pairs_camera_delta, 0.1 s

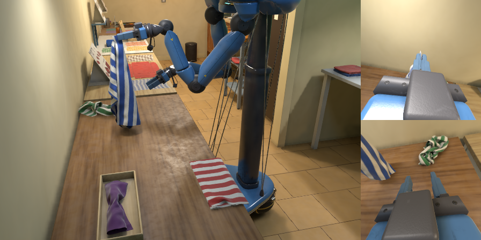R -187 -209 1815, -84 55 -3, -29 -40 87, 50. L -285 -393 1419, -96 24 -13, -23 -46 86, 3. Base. Camera 1540, -2 -91 -42

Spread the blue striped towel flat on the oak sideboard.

R: position x=+0 y=+0 z=+0 | L: position x=+0 y=-10 z=-6 rotation rx=-3.4 ry=+0.9 rz=+1.9 grip=-3 | base forward=+0 left=+0 turn_left=+0.0
